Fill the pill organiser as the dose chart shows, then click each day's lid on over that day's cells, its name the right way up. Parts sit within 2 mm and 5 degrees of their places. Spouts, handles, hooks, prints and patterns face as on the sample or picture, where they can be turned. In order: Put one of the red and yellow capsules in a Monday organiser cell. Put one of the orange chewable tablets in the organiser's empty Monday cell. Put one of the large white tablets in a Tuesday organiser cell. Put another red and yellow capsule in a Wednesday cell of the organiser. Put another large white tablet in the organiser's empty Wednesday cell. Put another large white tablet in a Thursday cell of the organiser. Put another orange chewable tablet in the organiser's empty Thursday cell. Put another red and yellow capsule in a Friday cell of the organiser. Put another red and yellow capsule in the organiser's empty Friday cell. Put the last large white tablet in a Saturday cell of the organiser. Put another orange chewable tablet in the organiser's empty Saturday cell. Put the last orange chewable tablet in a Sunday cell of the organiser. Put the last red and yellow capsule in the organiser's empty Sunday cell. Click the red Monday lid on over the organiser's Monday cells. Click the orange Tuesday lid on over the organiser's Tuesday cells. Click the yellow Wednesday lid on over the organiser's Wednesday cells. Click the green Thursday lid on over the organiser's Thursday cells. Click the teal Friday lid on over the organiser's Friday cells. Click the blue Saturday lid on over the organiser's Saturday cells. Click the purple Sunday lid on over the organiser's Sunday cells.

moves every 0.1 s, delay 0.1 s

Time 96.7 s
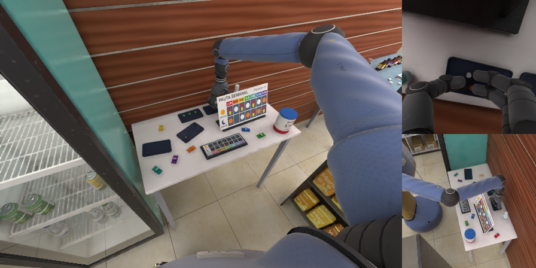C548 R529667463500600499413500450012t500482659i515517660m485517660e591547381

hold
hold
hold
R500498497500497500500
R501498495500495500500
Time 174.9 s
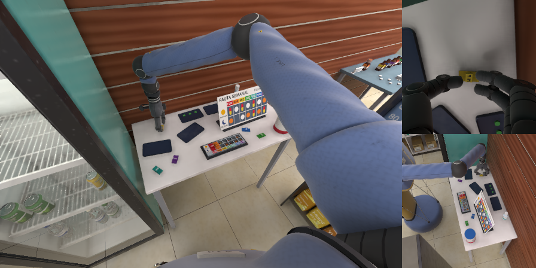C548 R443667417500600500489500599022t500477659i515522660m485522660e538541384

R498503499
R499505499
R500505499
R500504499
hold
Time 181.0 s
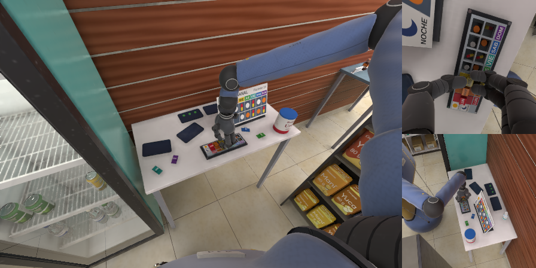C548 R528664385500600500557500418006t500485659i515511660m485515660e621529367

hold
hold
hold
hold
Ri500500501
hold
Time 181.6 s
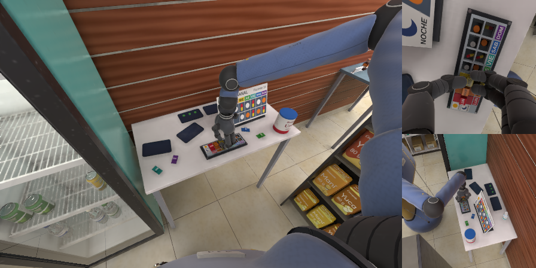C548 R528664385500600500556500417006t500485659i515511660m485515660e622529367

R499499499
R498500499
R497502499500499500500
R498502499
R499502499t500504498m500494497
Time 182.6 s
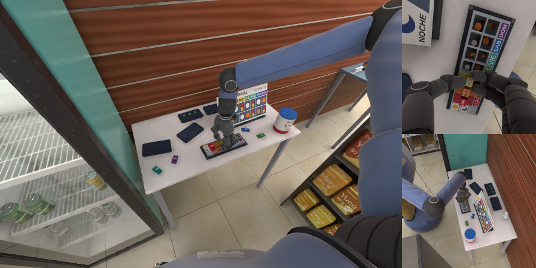C548 R527666385500600500557500418009t500483659i515512660m485517660e621530368

Rt500495500i500508500
Rt500497500i500506500m500501500
Rt500499500
Ri500501500
R499498499500501500500
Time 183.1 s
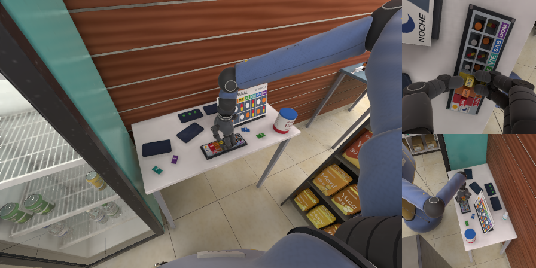C548 R527666384500600500557500418020t500478659i515520661m485520660e621530367

R499498498500510500500
R499498497500520500500
R499500497500516500500
R499502498
R499505499
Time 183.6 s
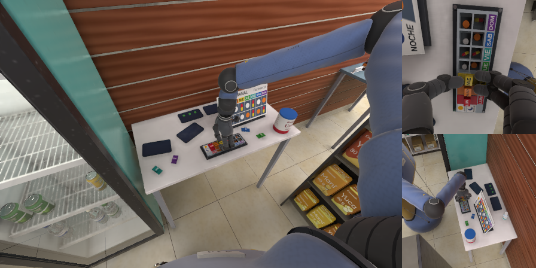C548 R527666384500600500539500408020t500478659i515520660m485520660e621531367

R499508499
R500510499
R500512499t500501501
R500514499t500501501i500500501
R500514499t500503500i500499501m500499501
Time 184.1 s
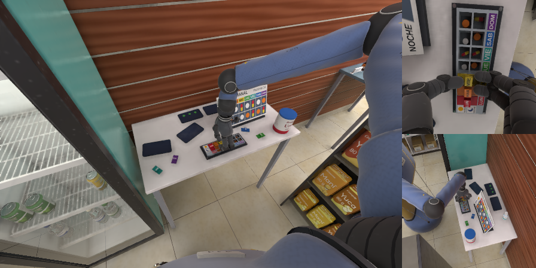C548 R527667385499600500539500408019t500478657i515520658m485520658e621532368

Rt500504499i500497500m500497500e496506503
R500513498t500504500
R500513499500500499500
R500512499
R500511498m500498502
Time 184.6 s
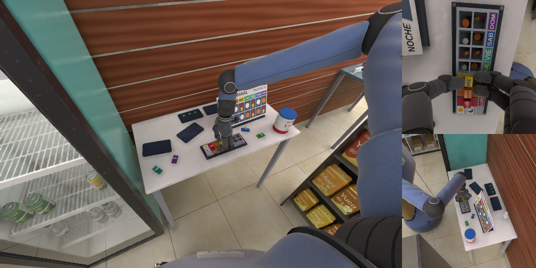C548 R527668385500600500539500408016t500481655i515519657m485519656e621532369

R500506498
R500499498
R500493498
R500488498
R505485500501495500500t500500501i500500501m500500501e508490494
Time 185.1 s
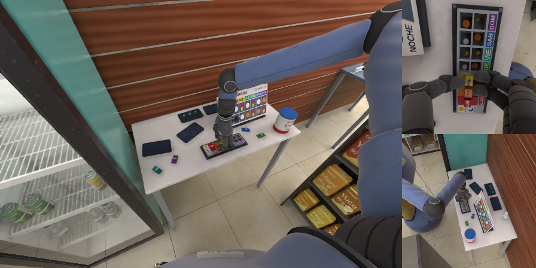C548 R527666384500600500539500408013t500482657i515518658m485518658e621531367

R512488502500490500500t500497501i500503501m500503501
R522492505500482500500t500495502i500504502m500504502
R532495509500474500500t500495501m500504501
R538497510500469500500t500497501e530497480
R540498511500468500500i500501500m500501500e527496480
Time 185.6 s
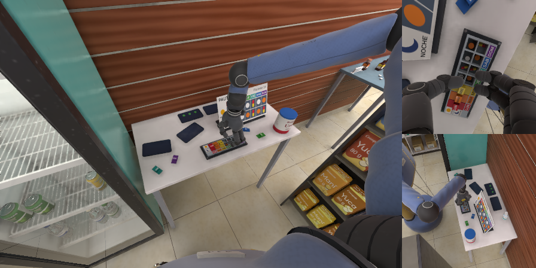C548 R539661387500600500567500425021t500477658i515521660m485521660e630528362

R540498511500467499500e531506479
R540499510501467499500e532516478
R541501510501467499500e530514478
R540502511500467500500e526507479
R540502511500466500500e522503480
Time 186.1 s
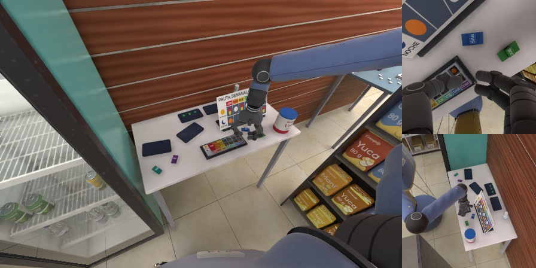C548 R561662393500600500598500479023t500476659i515522660m485522660e646530350

R539503511501467499500e521509481
R536504510501470499500e522517481
R533505508500473499500e518515484
R525505506500479500500e511507489
R517505504500485500500e507504493
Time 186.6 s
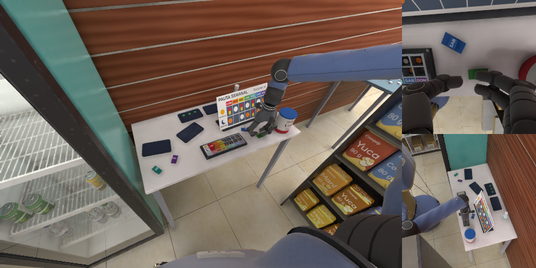C548 R581664399500600500594501534023t500477659i515522660m485522660e658535339

R508504502501492499500
R503502500501497499500
hold
hold
hold
R499499503500499500500
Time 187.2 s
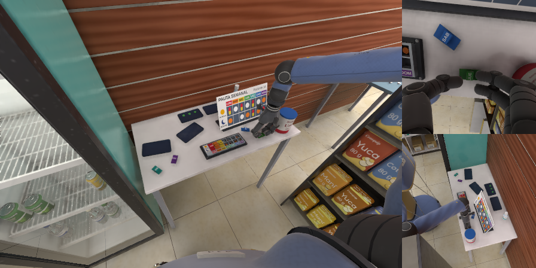C548 R584667400500600500590500544023t500477659i515522660m485522660e660536337

R499501505
R499503503500499500500
R499504500
R499504499
R499503499
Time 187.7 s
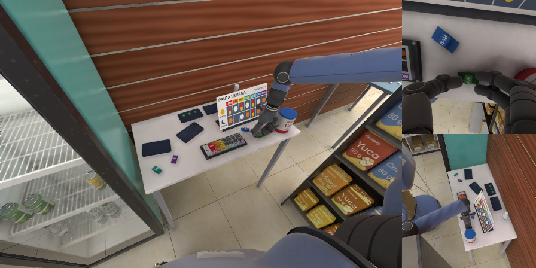C548 R584668402500600500589500546023t500477659i515522660m485522660e659536338

hold
R500499499
Rt500505500i500496500m500496500
Rt500506500i500495500m500495500
Ri500495500m500495500
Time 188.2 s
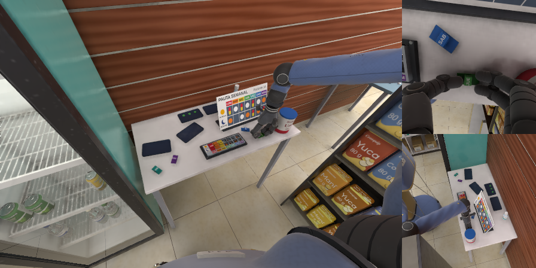C548 R585670402500600500589500546021t500478659i515521660m485521660e659537339

Rt500503500i500495500m500495500
Rt500503500i500495500m500495500
Rt500498500i500498500m500495500
Rt500500499m500499499
R499499499t500503497i500499498m500499498
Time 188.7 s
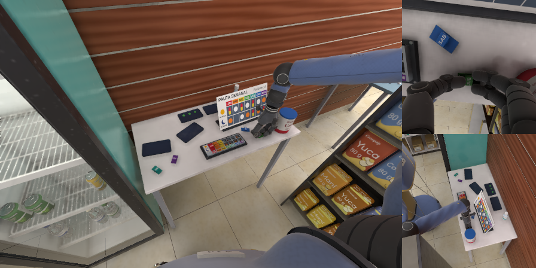C548 R584670402500600500589500546010t500482659i515515661m485515661e659537339

R499498499t500505497i500497498m500499498
R499495499
R499491499t500504499i500496499m500497499
R499489499
R499489499m500496499
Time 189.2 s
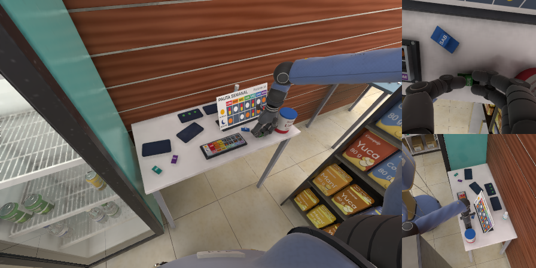C548 R584668402500600500589500546009t500483658i515515660m485515660e659536338

R500492499i500496498
R500495499
hold
hold
hold
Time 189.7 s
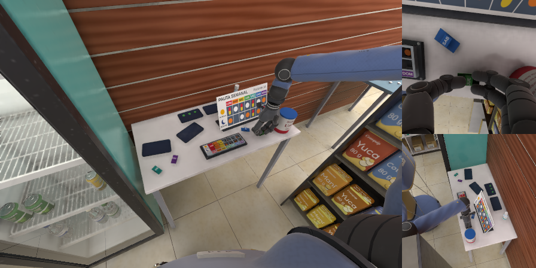C548 R584665402500600500589500546009t500483658i515514660m485514660e659536338

R493495497500505500500
R487492495500511500500
R478492492500519500500
R470492490500527500500e486497514
R465493489500531500500
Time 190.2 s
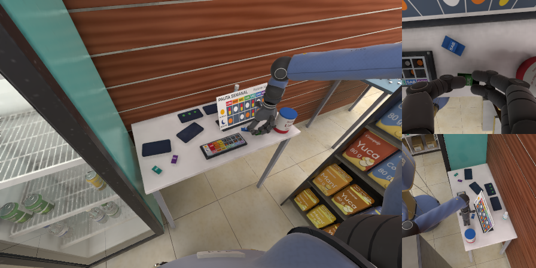C548 R577663400500600500597500525009t500483658i515514660m485514660e658535339

R464494489500532500500
R464496488500533500500
R463496488500533500500e481500518
R463497488500533500500e480499518
R463496488500533500500
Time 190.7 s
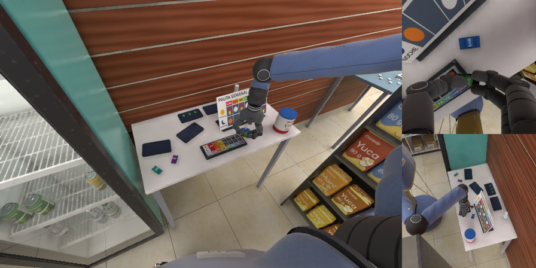C548 R558661394500600500593500464009t500483658i515514660m485514660e648534349

R464497488500533501500
R465498489500532501500
R467500489500530500500e479505517
R470501490500527500500t500504498i500495497m500496498e478503516
R477503492500521501500e486504510
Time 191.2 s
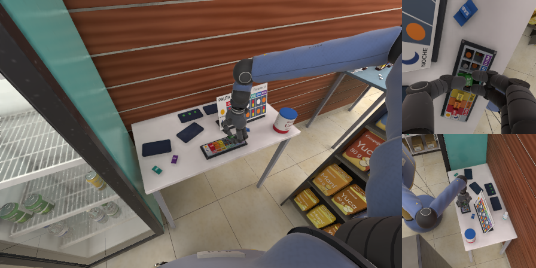C548 R539661388501600500557500418009t500483658i515514660m485514660e636535359

R484505494500514501500
R492505496500508500500
R496505498
hold
R499500499500500501500
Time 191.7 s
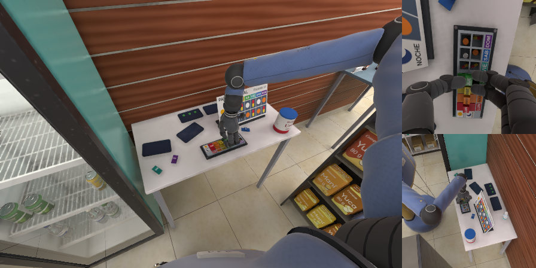C548 R534664386500600500541500409009t500483658i515514660m485514660e630537363

hold
R500499499500500500500
hold
hold
hold
hold
